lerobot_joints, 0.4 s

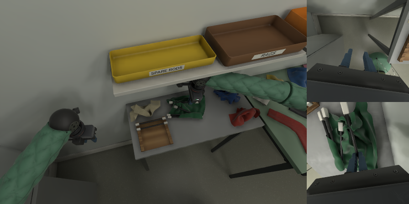R joints 89 34 -86 98 91 -91 -15, 798 -68 50, 0 5 -100, 98 -18 -1, 7. L joints 92 74 -83 112 93 -97 29, 676 470 103, 0 0 -100, -17 -99 0, 34. Torso joints 449. Base. Camera 417 211 748, 52 -9 -85, -21 -98 -3
{"right_j1.pos": 89.1, "right_j2.pos": 33.9, "right_j3.pos": -86.0, "right_j4.pos": 98.3, "right_j5.pos": 90.5, "right_j6.pos": -90.8, "right_j7.pos": -15.4, "right_grip.pos": 6, "left_j1.pos": 91.9, "left_j2.pos": 73.6, "left_j3.pos": -83.2, "left_j4.pos": 112.4, "left_j5.pos": 93.3, "left_j6.pos": -97.2, "left_j7.pos": 29.2, "left_grip.pos": 31, "t1.pos": 448.5, "forward.pos": 0.0, "left.pos": 0.0, "turn_left.pos": 0.0}

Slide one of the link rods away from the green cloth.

{"right_j1.pos": 89.1, "right_j2.pos": 34.0, "right_j3.pos": -85.6, "right_j4.pos": 98.3, "right_j5.pos": 90.7, "right_j6.pos": -90.6, "right_j7.pos": -15.7, "right_grip.pos": 6, "left_j1.pos": 91.9, "left_j2.pos": 73.6, "left_j3.pos": -83.2, "left_j4.pos": 112.4, "left_j5.pos": 93.3, "left_j6.pos": -97.2, "left_j7.pos": 29.2, "left_grip.pos": 31, "t1.pos": 448.5, "forward.pos": -0.1, "left.pos": 0.0, "turn_left.pos": 0.0}
